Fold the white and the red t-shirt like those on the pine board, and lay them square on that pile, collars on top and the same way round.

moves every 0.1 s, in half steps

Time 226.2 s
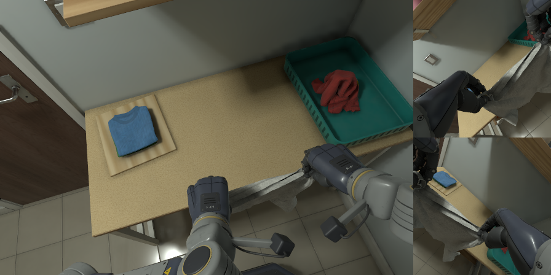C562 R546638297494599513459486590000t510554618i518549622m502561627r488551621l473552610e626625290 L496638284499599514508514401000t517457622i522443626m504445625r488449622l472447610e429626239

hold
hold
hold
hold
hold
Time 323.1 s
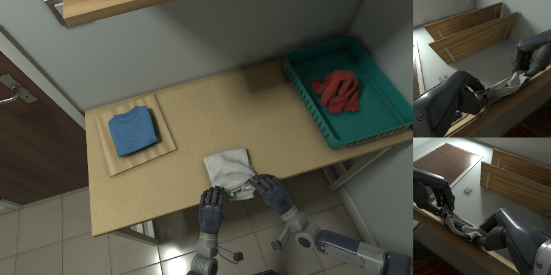C562 R523715317441538571476407529004t515535626i521553626m503554627r487547621l472549609e626692245 L494715309517538591493593463002t516459622i522442625m505441624r488446622l473444609e442694194

R500490500494502497500i498481492 L500490500494498501500
R500484500492502493500 L498484501489496501500
R500478500488504491500 L498478501485496501500i498514495
R500474500485506490500 L500474500483496502500
R500472500487506489500 L501472502481494503500
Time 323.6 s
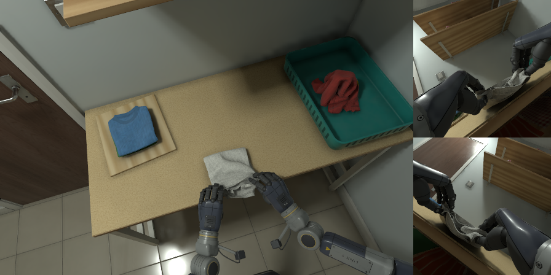C562 R523711318447550569470413540004t515535626i523553626m503554627r487547621l472549609e627694239 L493711310513550586493587451002t515459622i520443625m505441624r488446622l473444609e444695188

R500476500488504491500e483528452 L501476502483496502500t503481492r500501500
R500480500491502491500 L498480501488498502500l500501500
R500482500492502493500e484516475 L496486500490496503500e559528479
R500482500493502495500 L498482501492496502500e539516492
R501478502491504491500 L502476499489498501500m500506498e459482525
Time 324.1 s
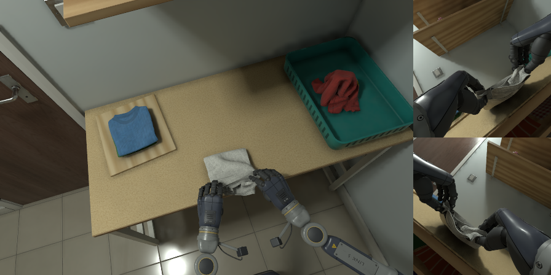C562 R523706318453559565466419548004t515534626i523552626m503554627r487547621l472549609e623699231 L493705311509559580494581441002t515459622i520443625m505441624r488447622l473445609e459703181

R501474502487504489500e522470557 L501474502485496501500e398448555
R498474501484504488500e526454577 L500474504481496503500e395434571
R499474503483502489500e525440589 L499472503479498503500t503480492i500514495e416432571
R499472503483500489500 L499472503478498501500
R499470503482500487500 L501470502478500501500t503480491r500501500
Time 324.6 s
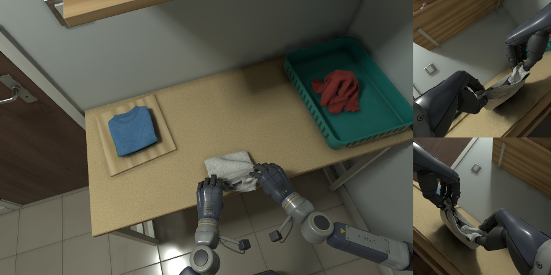C562 R523699319460572557459431559004t515534626i523552626m503554627r487547621l472549609e630686251 L493699311506572569494569428002t515459623i521443626m504442624r488447622l473445609e435686199

R499470503482502487500 L501470502478500501500t503479491i499515494m500506498l500501500
R498472501483502489500 L499472503478498501500
R498472501481500490500 L499472503479498500500
R499470503480500488500 L499470503480500502500r500501500
R499470503482502487500 L499470503479500503500m500506497e478420548
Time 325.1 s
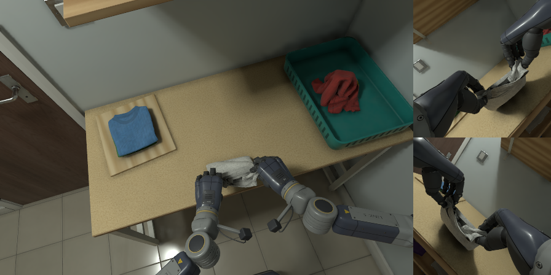C562 R523692320470585543453447571004t515534626i523552626m503553626r487547621l472549609e630667269 L492692312505585553494553416002t515459623i519443625m504442625r488448622l473446609e425667214

R499468503483502489500 L500468504478500501500
R499468503483500489500e489426538 L500468504478498501500i501516494
R499468503483500489500 L499468503479500500500
R500466504481498490500 L499466503479502500500m501506498
R497466504481496490500 L499466503479502500500t502478490i498515494
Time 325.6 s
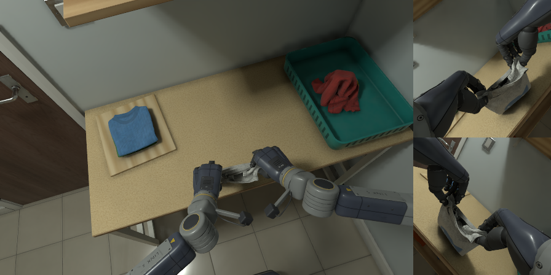C562 R523683321480595526447467579003t515534626i523552626m503553626r487547621l472549609e626648278 L492683313505595532493533406002t516460623i523443626m504443625r488449622l473446609e423647225

R499464503481496490500 L499464503478504498500l500501500
R499464503481496490500 L499462503478504498500e506440519
R500462504481496490500 L499462503479504500500e509446520
R499460503482496492500 L499462503479504500500
R499464503482496492500 L499464503481504499500
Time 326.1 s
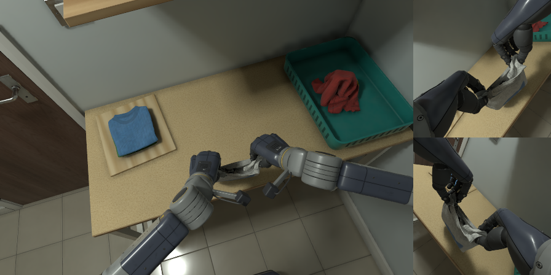C562 R523674322487599509443485581003t515534626i523552626m503553626r487547621l472549609e622635282 L492674314506599514490515402002t516460623i522443626m504443625r488449622l473447609e425633230

R499468503485498492500e481468508 L499468503483504498500e506486511
R500474500488498495500e485474506 L498474501486502499500e512476514
R500480500493498495500 L500480500491500500500
R502488499495498496500 L502488499496500500500
hold
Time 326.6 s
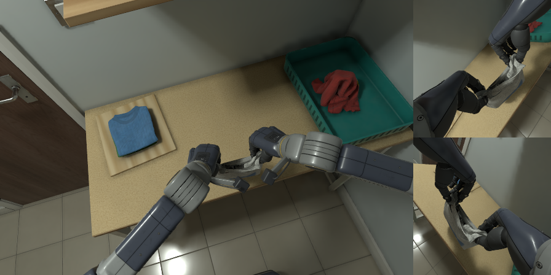C562 R523668322492600499440496580003t515534626i523552626m503553626r487547621l472549609e619629284 L492668314507600503488504401002t516460623i522443626m504443625r488449622l473447609e427627232

L499498498
hold
hold
hold
hold
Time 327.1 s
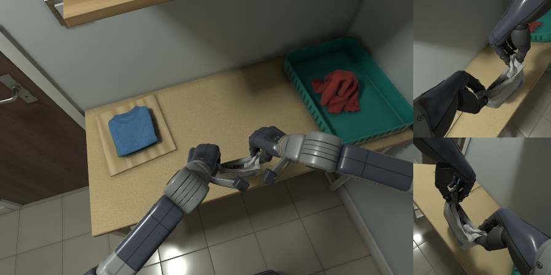C562 R523668322492600499440497580003t515534626i523552626m503553626r487547621l472549609e619629284 L492668314507600503488504401002t516460623i522443626m504443625r488449622l473447609e427627233

hold
hold
hold
hold
B503502501
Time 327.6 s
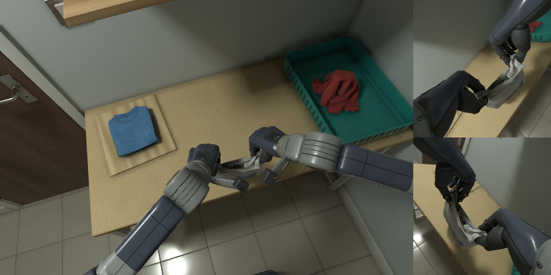C562 R523668322492600499440496580003t515534626i523552626m503553626r487547621l472549609e619629284 L492668314507600503488504401002t516460623i522443626m504443625r488449622l473447609e427627232

B509508504
B518516507
R492502502 B527524510
B534530513
B539535516
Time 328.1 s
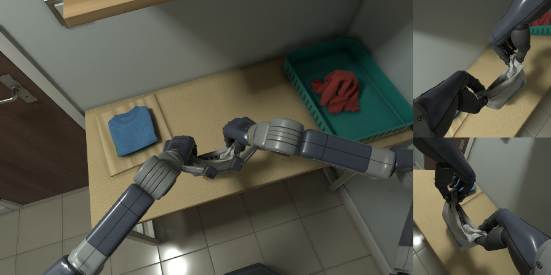C562 R502668331492600498437497578003t515534626i523552626m503553626r487547621l472549609e602629295 L472668323507600503492504400002t516460623i522443626m504443625r488449622l473447609e413628237

B543538517
B546541518
B547542519
B547542519
B546541518
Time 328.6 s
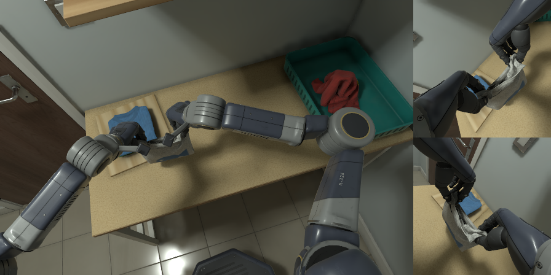C562 R466668345493600498432497574003t515534626i523552626m503553626r487547621l472549609e566629317 L437668334507600504498504400002t516460623i522443626m504443625r488449622l473447609e381627246

B543538517
Lm500506497 B538534515
B532528513
B525522510
B517515507
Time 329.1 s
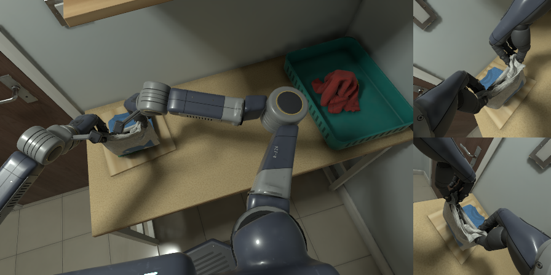C562 R433668356493600498428497570003t515534626i523552626m503553626r487547621l472549609e536629332 L404668343507600504504504400002t516460623i522443626m504443625r488449622l473447609e355627252

B509508504
hold
hold
hold
hold
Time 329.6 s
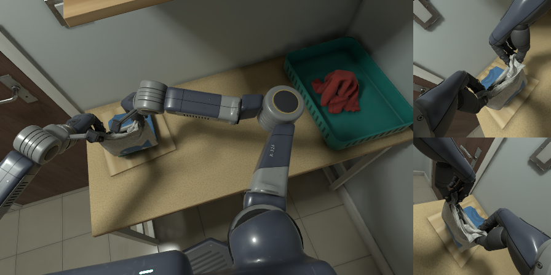C562 R432667356493600498428496569003t515534626i523552626m503553626r487547621l472549609e533629334 L403667343506600504504504400002t516460623i522443626m504443625r488449622l473447609e352627252

hold
hold
hold
hold
hold
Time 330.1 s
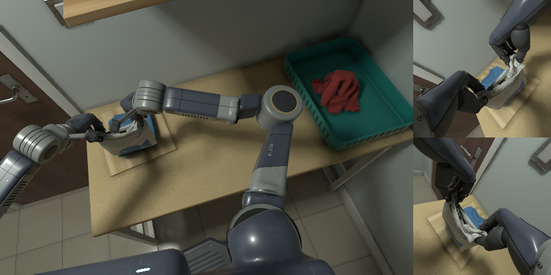C562 R432668356493600498428497569003t515534626i523552626m503553626r487547621l472549609e533629334 L403668343507600504504504400001t516460623i522443626m504443625r488449622l473447609e352627252

hold
R503504501 L503504501
R504512503499500498500 L504512503498500501500
R506518506 L506518506
R505522509499500498500 L507520508497500499500
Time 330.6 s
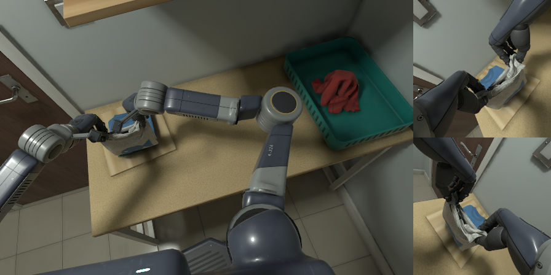C562 R432671358494600497428498569003t515534626i523552626m503553626r487547621l472549609e533630334 L403671345507600503504503400001t516460623i522443626m504443625r488449622l473447609e353628254

R505524513496500497500 L506522511
R502522517 L503524514496502500500
R499518519498500496500 L499520519494502501500
R495516521495500496500 L495514521493500499500
R490512524494498494500 L491510525493500499500
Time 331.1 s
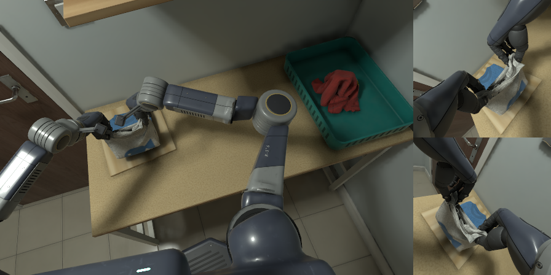C562 R432677363497600493428503569003t515534626i523552626m503553626r487547621l472549609e531634335 L403676350507600497503497400001t516460623i522443626m504443625r488449622l473447609e356631259

R488508527493498492500 L486508528491500500500e520498528
R486506528494500494500e462494505 L486508528491500500500e518498529
R484506529494500494500 L487506530493500499500
R488510527496500493500 L488510527494500501500
R488516525497500495500 L488516525494502501500
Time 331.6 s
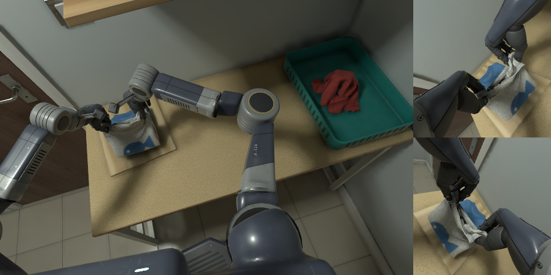C562 R428680371503599487428511568003t515534626i523552626m503553626r487547621l472549609e521633336 L399680358507599489503489401001t516460623i522443626m504443624r488449622l473447609e361632266

R488514525496500497500 L488514525496502500500
R490516524496500497500 L488516525496500500500
R490518524497500495500 L488518525496500500500
R489518522497498495500 L489518522496500500500
R489520522498498496500 L491520521496500500500
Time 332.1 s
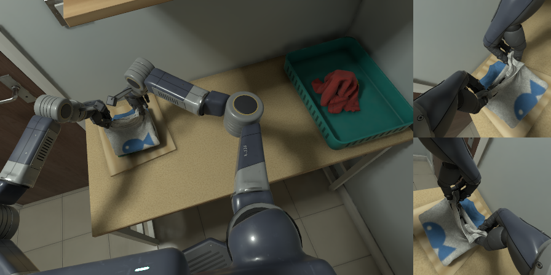C562 R425685378507598484428517567003t515534626i523552626m503553626r487547621l472549609e512636336 L396685366507598484502484401001t516460623i522443626m504443624r488449622l473447609e367635273

R491520521498500496500 L491520521496500500500
R493522520498500496500 L490520519496500500500
R492522518498500496500 L492522518
R491522516 L493524517498500501500
R492524515499500498500 L492524515498500501500
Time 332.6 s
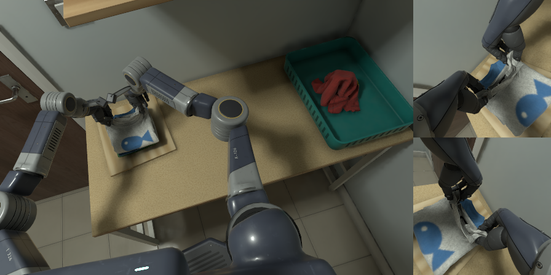C562 R422691384510598481428520567003t515534626i523552626m503553626r487547621l472549609e503639335 L393692372508598480502480402001t516460623i522443626m504443624r488449622l473447609e374638278

R495526516 L492524514498500501500
R494526515499500498500 L492526514497500499500
R493526513499500498500 L494528515497500499500
R495528512499500498500 L495528512498500501500
R497528511 L494528510
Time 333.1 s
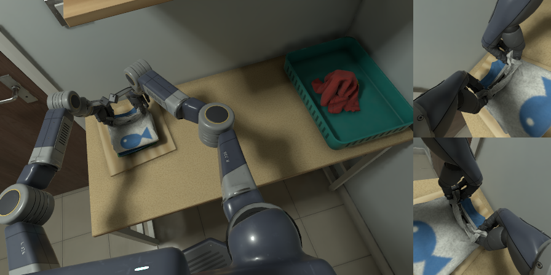C562 R420700389511597480429522566003t515534626i523552626m503553626r487547621l472549609e495642333 L391700376508597478502478403002t516460623i522443626m504443625r488449622l473447609e381641283

R496528509 L494526510
R497526506 L497524506
R498522505 L497522504i498516494
R501520502 L498520501
R501518502 L498518501
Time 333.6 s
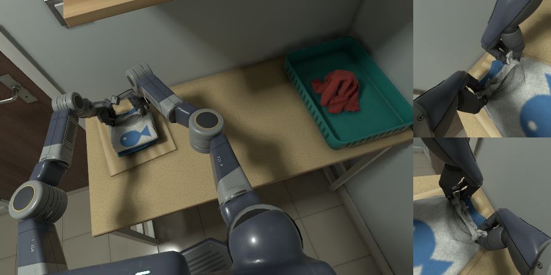C562 R419704391511597480429522567003t515535626i523553626m503553627r487547621l472549609e488644331 L391704378508597479502478402002t516459623i520442626m504442625r488449622l473447609e388643286

L497516499
R503516501
hold
hold
hold
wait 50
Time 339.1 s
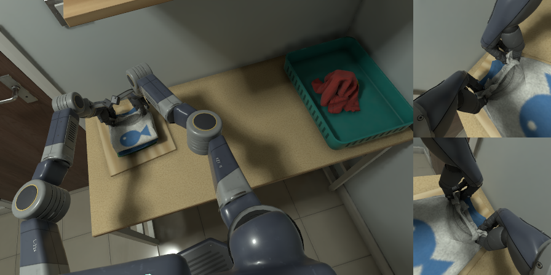C562 R419704391511597480429522567003t515535626i523552626m503553627r487547621l472549609e487644330 L391704378508597479502478402002t516459623i520442626m504442625r488449622l473447609e389643287

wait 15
R503512501 L498510496
R503508501501500502500t503532487 L497506499501500502500t502479491
R503504501504500503500t502525491i497487495m501494496r500503500l500502501 L497502499504500500500t501485494i500513495m500506498r500499500l500498500
R504500503505500504500t500513496i498497498m501498498r500506500l500505500 L498498501506498499500t500498499i500504498m500501499r500494500l499494500
R504498503506500506500t499500498i499509500m501506498r500509500l500511500 L497498499507498501500t499507501i501498499m500498500r500493499l500493500
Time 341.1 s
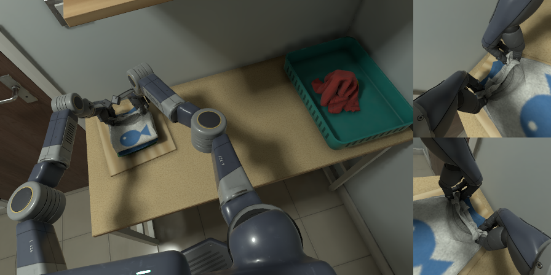C562 R419704392509598481428519567004t516535626i522554627m503554626r487549621l472551609e490644331 L390704379508598481502481402002t516460623i521443626m504442626r488447622l473445609e386644285

R504498503507502505500t499503499i499502499m501502499l499506500 L499498498508500502500t499508501i500497499r500492500l500492500
R503498501507502505500t499495499i499509498m501508499r500508500l500509500e523500508 L500498500510500501500t499511501i500494499m500495500r500492500l500493500e478500489
R501498502507500508500t499498499i499504498m500504499r500506500 L500496500509500500500t499509501i500495500l500494500
R499496503507500508500t499492499i499510498m500510499r500509500l501508500 L498496501509500500500t499511501i500494500m500495500r500494500l500494500
R499496503507500508500t499495499i500503500m500503500r500506500 L498498501511498499500t499509500m500496500r500495500l500495500
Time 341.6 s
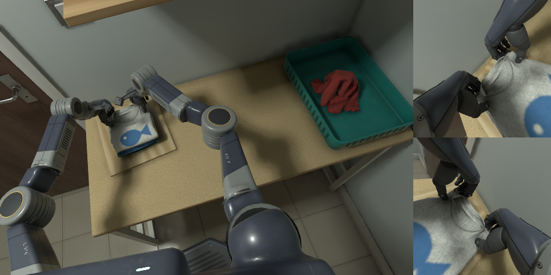C562 R418704393504599487428512568016t515532624i521563625m504562625r487560621l472562609e497645333 L390703380507599488503488401019t515471624i521436625m504437625r488437621l473435609e380644282

R499498503507500508500t499491499i500505501m500506500r500508500l500508500 L496498502511498499500t500509500i500496500m500495500r500494500l500494500
R500498504507502508500t499491499i501504501m500504500r500507500l500507500 L496496505510500501500t500507500i500497500m500496500
R498496508509502509500t499491499l500506500 L495496507513500502500t500507500i500496500m500496500r500496500l500496500
R498496513510500510500t500493500i500504500m500504500r500505500l500505500 L491496509514498501500t500502500i500496500m500496500r500496500l500496500
R496494518511502512500 L490494515518498499500t500498500
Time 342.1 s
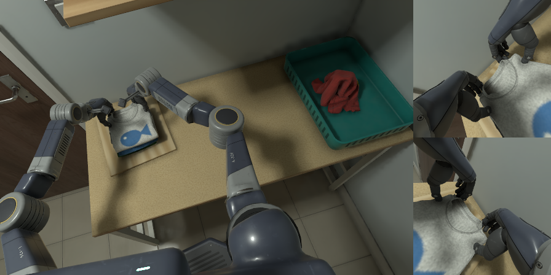C562 R417703397495600495428500569037t514518623i521571625m504570625r487571621l472573609e502647334 L388703383507600500504500400038t515483624i521430625m504430625r488429622l473427609e376646279

R492490523514502513500t500497500i500502500m500503500r500503500l500503500 L488490520521500500500i500497500m500497500r500497500l500497500
R494488522514502513500t500499500 L487488518519500501500
R497484515511500512500t500500501i500501500 L491484512516498500500
R499474510510500510500t500502501 L495474507512498500500
R499466507508500507500t501504501 L496466505510500501500
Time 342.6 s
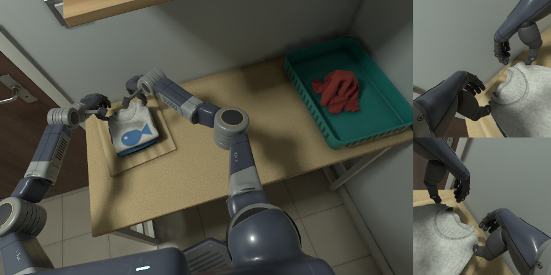C562 R415699403484598506429484569042t514516624i521573625m504573625r487574621l472576609e505649334 L385699389506599516505516401038t515480624i521427625m504427625r488426622l473425609e373648277

R502462504506502506500t501504500 L496462502509500500500
R502462499504502507500t500503500e509484504 L496462497507498501500e490484499
R503464496502500504500 L497464495e493478499
R506468494 L500466491
R509468491 L500470488
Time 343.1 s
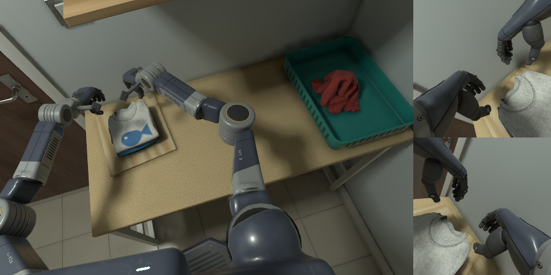C562 R416689404480598509431479569038t515520624i521573625m504573625r487574621l472576609e508644335 L383689389505598521505521402038t515480624i521427625m504427625r488426622l473425609e370643275

R510468490 L501468486
R514468488 L501468481
R515468485 L502470478
R517470482 L502470474
R518472479 L504470473
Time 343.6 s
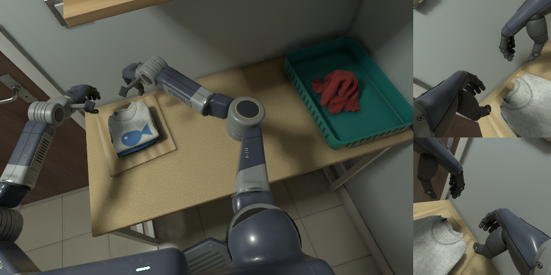C562 R419681401480598509431479569038t515520624i521573625m504573625r487574621l472576609e515641336 L383681385505598521505521402038t515480624i521427625m504427625r488426622l473425609e365639271

R520474478 L504474473
R518478479 L504478473
R514484483e516488500 L504482477e490488485
R509488488 L503488485e494490494
R505492493 L502494492
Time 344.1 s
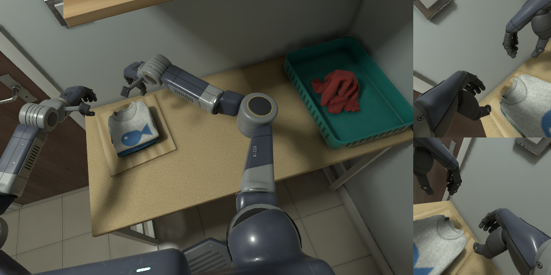C562 R423675396480598510431479569038t515520624i521573625m504573625r487574621l472576609e521637336 L384675379506598521505521402038t515480624i521427625m504427625r488426622l473425609e361636266

L500498496
hold
hold
B499497499
B496489497
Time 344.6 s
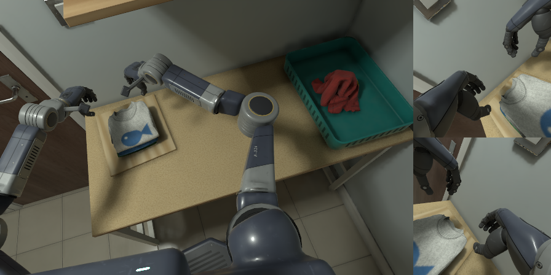C562 R424675396480598509431479569038t515520624i521573625m504573625r487574621l472576609e522637336 L385675379506598521505521402038t515480624i521427625m504427625r488426622l473425609e361635266

B491478493
B486468489
B482458486
B480451483
B478446482
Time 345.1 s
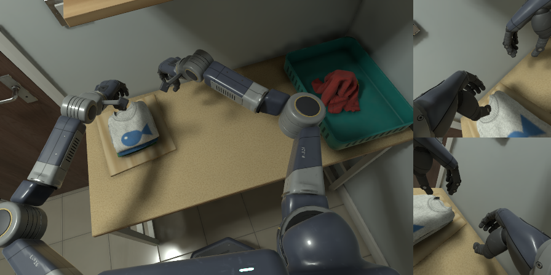C562 R453675398481598510434479572038t515520624i521573625m504573625r487574621l472576609e548637334 L413675383506598521501521402038t515480624i521427625m504427625r488426622l473425609e384635272

B476443481
B475443481
B476445481
B479448482
B481454485
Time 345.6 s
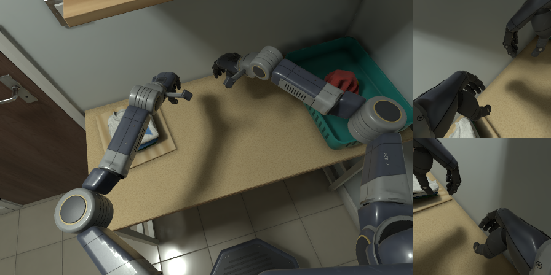C562 R504675399481597512440479577038t515520624i521573625m504573625r487574621l472576609e590637329 L463675387508598520493521402038t515480624i521427625m504427625r488426622l473425609e422635278

B484462487
B488472490
B493483494
B498493498
hold
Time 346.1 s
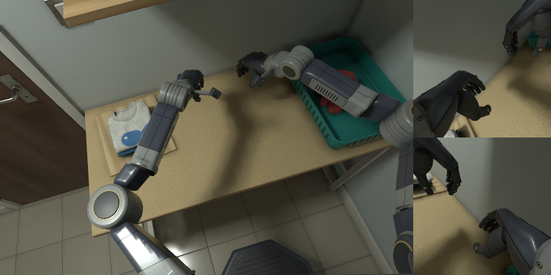C562 R520675399481597512442479579038t515520624i521573625m504573625r487574621l472576609e607637325 L479675388508598520491521403038t515480624i521427625m504427625r488426622l473425609e439636280

hold
hold
hold
hold
hold
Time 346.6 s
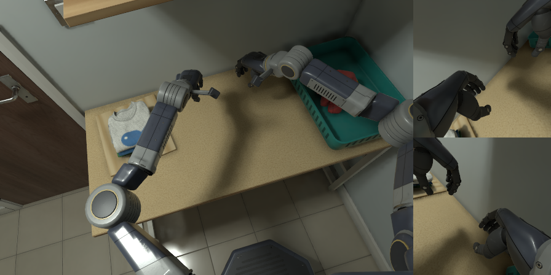C562 R520675399482598512442479579038t515520624i521573625m504573625r487574621l472576609e607637325 L479675388508598520491521403038t515480624i521427625m504427625r488426622l473425609e438635280

hold
hold
hold
R513496495500502500500 L503496489
R528494494499504498500t500499500i500501500m500501500r500501500l500501500 L506494481501502502500
